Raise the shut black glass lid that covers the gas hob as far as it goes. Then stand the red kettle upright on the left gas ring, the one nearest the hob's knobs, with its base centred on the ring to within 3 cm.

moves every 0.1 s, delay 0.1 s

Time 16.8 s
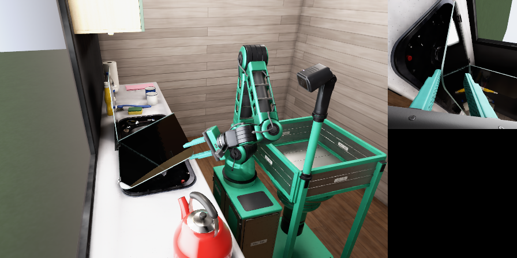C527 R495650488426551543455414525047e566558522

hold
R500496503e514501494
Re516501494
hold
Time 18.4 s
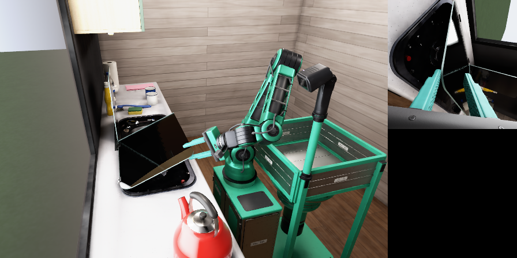C527 R495651489425550543456414525046e600564520

Re525513481
Re524514480
Re522515478
Re521516477
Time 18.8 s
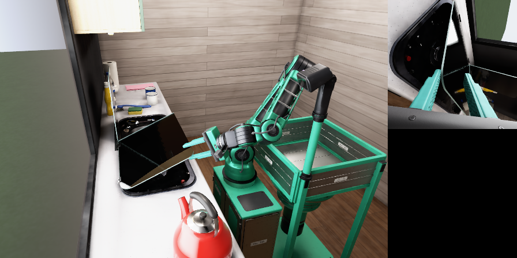C527 R495651489425550543456414525046e615570517

Re520517475
Re518517474
Re517518472
Re516519471
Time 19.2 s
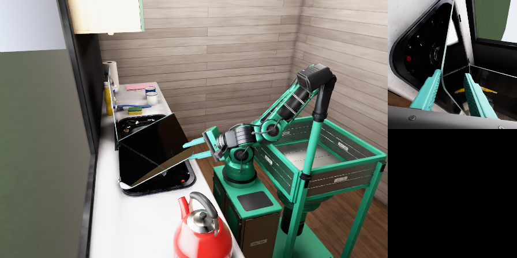C527 R495651489425550543456414525046e627579511

R497488501500498501500e513518474
R487470500500493501500e504507487
R476455499500489501503
R470451498500488501500
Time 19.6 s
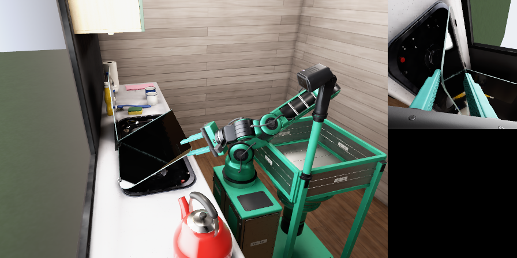C527 R491644488423551537454414522047e637587507

R466453497500488502500e476482498
R462454495500487502500e477486489
R462458494500487502500e477488479
R459460492500486503500e469483482
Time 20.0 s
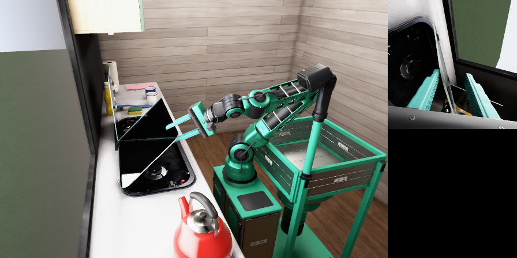C527 R476625485417552521450415513051e633583511

R458462490500486503500e462479482
R456465488500486503500e455475486
R454467487500488503500e449475482
R453471487500493502500e443475481
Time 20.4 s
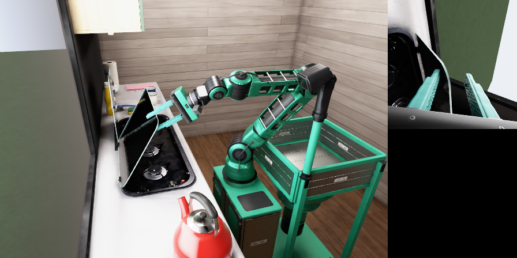C527 R458611481414552504449414502051e623577507

R453476487500497502500e439475487
R455481488e438476494
R460485489e442480497
R466489491e446484499
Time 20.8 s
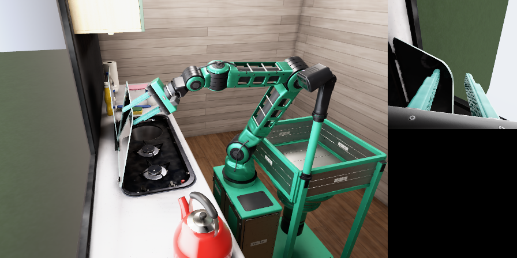C527 R437603475414551500449414500050e604569502

R473493493e452487501
R477495494
R482497495
R488499497
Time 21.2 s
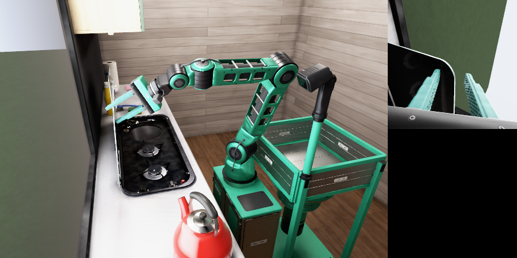C527 R425600472414550500450414500050e589565502

R493500498
hold
hold
hold
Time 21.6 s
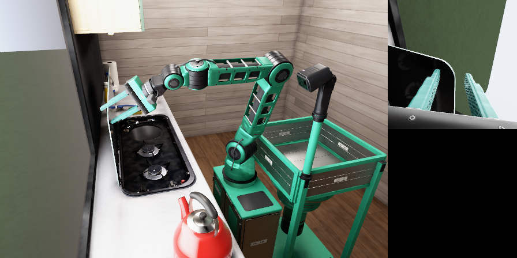C527 R421600471413550500450413500050e584563503

hold
hold
R508499500501500499500
R516500499502499498500
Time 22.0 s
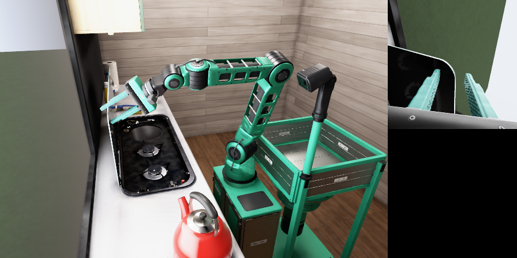C527 R422600471414550500450414500050e584564503

R524502495504497493500
R531504490506496488500
R536507484507496486500e486496503
R540509478507495485503
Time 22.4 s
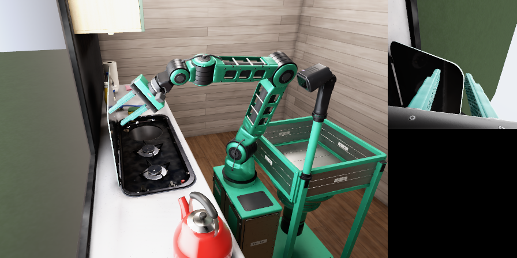C527 R432601467420561500440421492050e588564503

R543511474507494484500
R544512470506493484508
R544513467505494485500
R543513467505494486505
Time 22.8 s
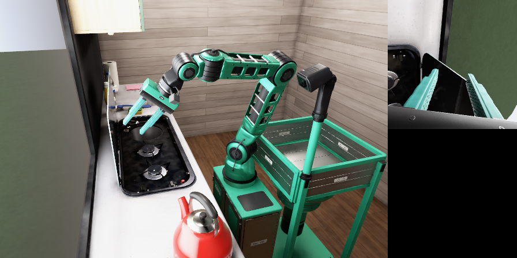C527 R449606455436577500425438479058e588564504

R544513465505493486500
R542514467504494486504
R542514465504493486500
R541514465503493487505
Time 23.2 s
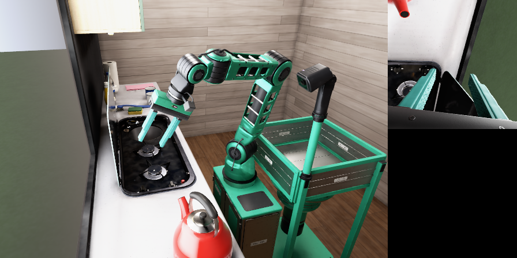C527 R467612439453588500416456468067e584563504

R539513467502494487500
R538513469502494488500
R533511474502494489500
R529509478501494490500
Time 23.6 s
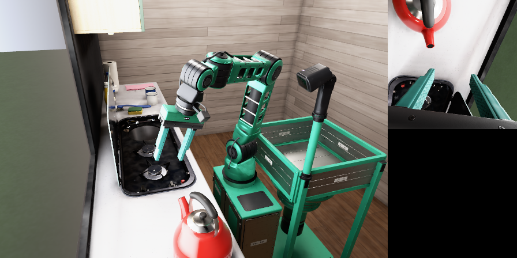C527 R483618424470595501413473458072e574562502

R524508482500495491500
R523508482500496492500
R522509482500496492500
R520507484500496493500
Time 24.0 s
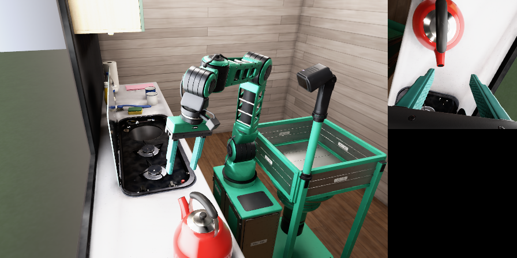C527 R492621414483598501414485452072e564562500

R520507484500495493500
R522508482500495492500
R524509481500495491500
R524510481500495492500
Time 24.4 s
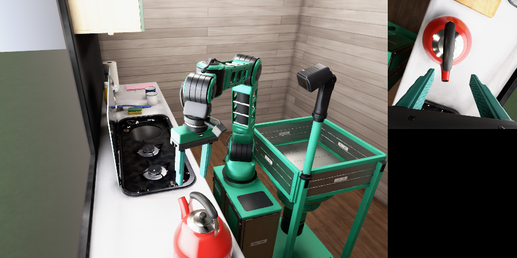C527 R500624406494600500416495446072e555563498

R519508485500497495500
R514504491
R508502495
hold
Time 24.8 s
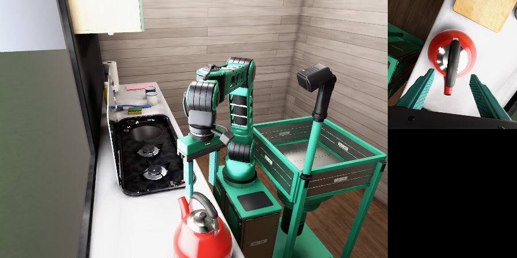C527 R507627401500600500418500443072e549565495

hold
R501507502
R500515503
R500523504
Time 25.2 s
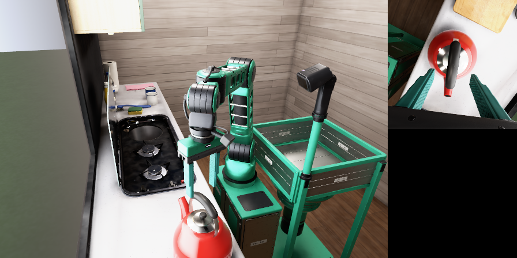C527 R506629401500600500418500443072e549565495

R500529503
R500530502
R501527502
R502519501
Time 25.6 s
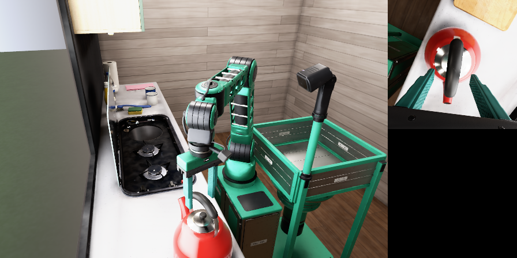C527 R506642402500600500418500443072e551565496

R501511500
R501505500
hold
hold
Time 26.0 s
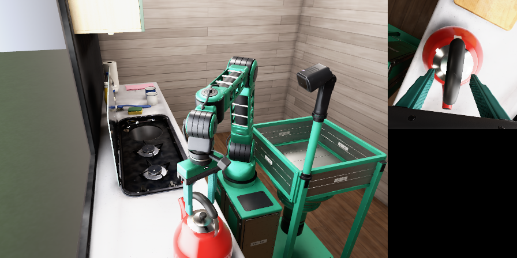C527 R506646402500600500418500443072e551565496

R501499501500500500460
R502499501500500500460
R502499500500500500460
hold
R501500500500500500460
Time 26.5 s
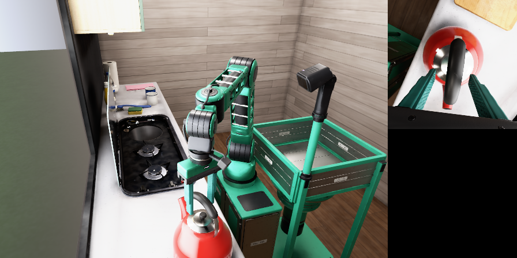C527 R506646402500600500418500443051e551565496

R501500501500500500469
hold
hold
R502499500
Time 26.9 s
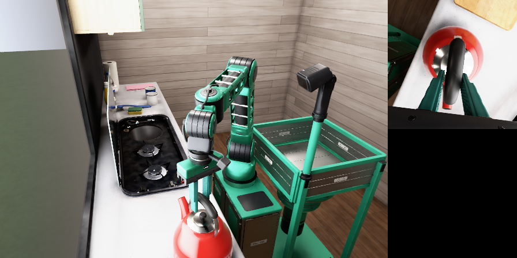C527 R506646402500600500418500443032e551565496

hold
R502498500
R502494500
R502490500
R501484501
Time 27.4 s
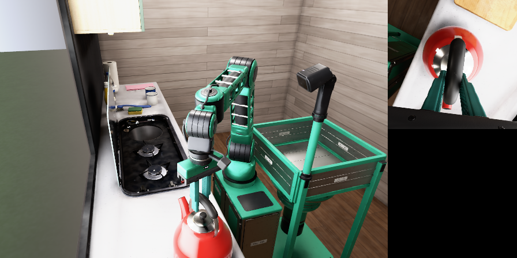C527 R506646402500600500418500443026e551565496

R501481500
R502481500
R502486500
R501491501
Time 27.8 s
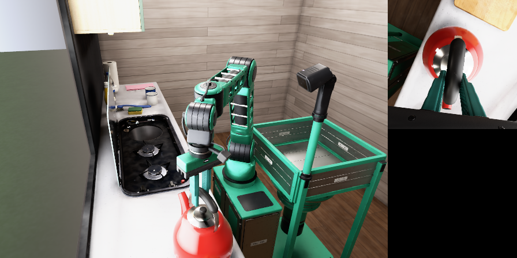C527 R506640402501600500418501443026e550565496

hold
hold
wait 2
R500496505
R496495512
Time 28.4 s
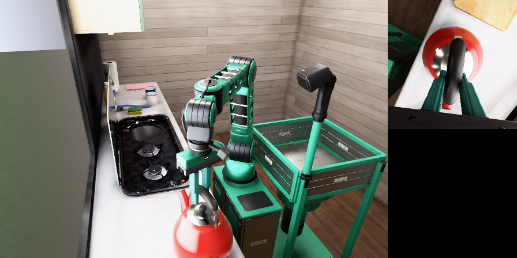C527 R506639402501600500418500443026e550564496

R490494524
R486494533
R483493542
R480493547
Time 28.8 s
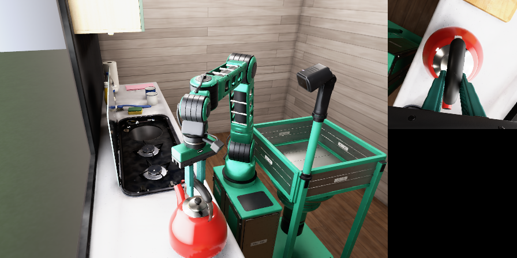C527 R501638411500600500418500443026e552562503

R478493550
R479494548
R479494549
R479495548
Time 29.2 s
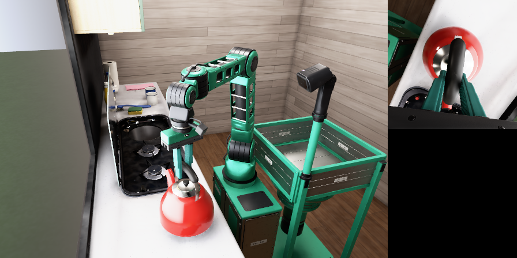C527 R491636432501600500418500443026e555559516

R479496549
R479496550
R480496549
R479496549
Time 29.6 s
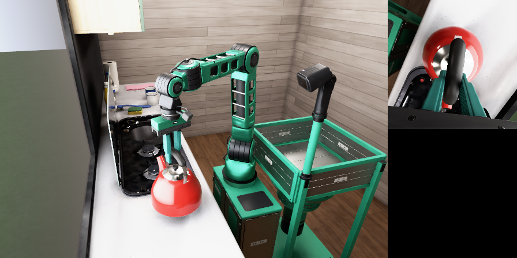C527 R481636454501600500418500443026e558558526

R479497550
R478497550
R479498549
R479499549
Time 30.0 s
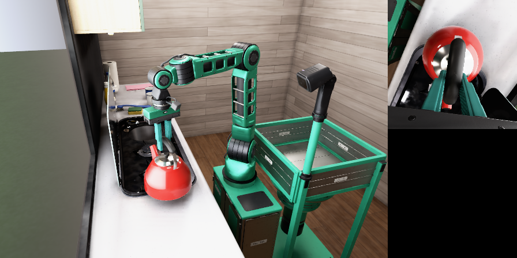C527 R471636475500600500418500443026e560558533

R479499550
R479501549
R479503549
R480506547
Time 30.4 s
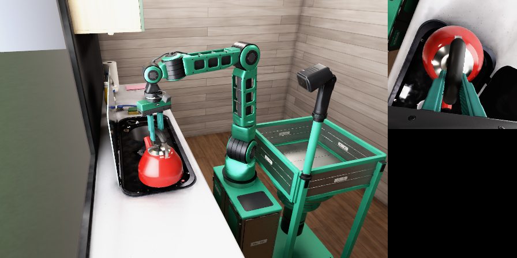C527 R461638496501600500418500443026e560558534

R484508539
R488510531
R495509517
R500506507
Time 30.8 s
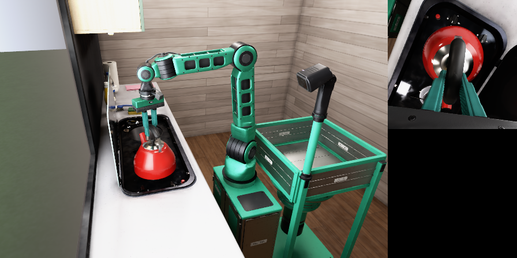C527 R453643513500600500418500443026e556558533

R502501502
hold
hold
hold
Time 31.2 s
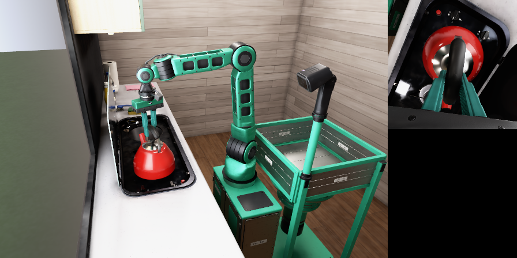C527 R452645515500600499418500443026e556558533

R503496501500500500500
hold
hold
hold
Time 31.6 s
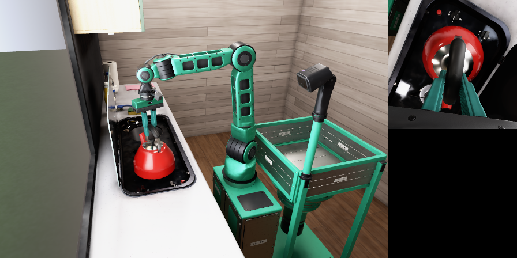C527 R452645516501600499418500443026e556558533

hold
hold
R503499500500500501540
R503499500500500501540
R503499500500500500540
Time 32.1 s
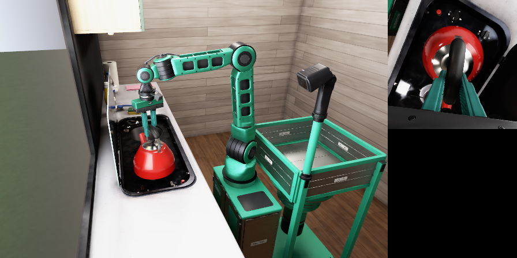C527 R452645515500600500418500443026e556558533

R503499501499500500540
R503499501499500500538
hold
hold
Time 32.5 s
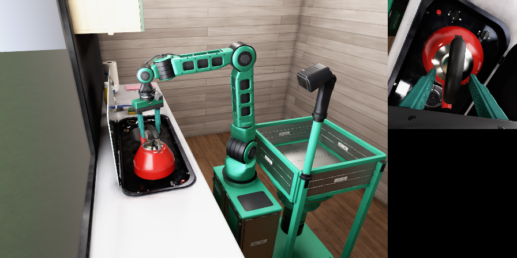C527 R452645516501600499418500443066e556558533

hold
R503498500
R503492500
R504484500
